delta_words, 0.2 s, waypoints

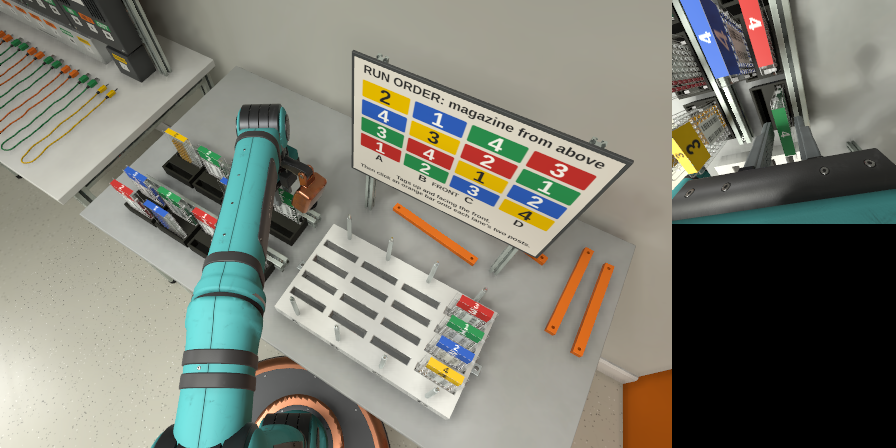R -150 782 504, 0 100 0, 54 0 84, 29. Base. Camera 905, -3 88 48, 100 3 0

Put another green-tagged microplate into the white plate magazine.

R up 1 tipaway 0 close 28
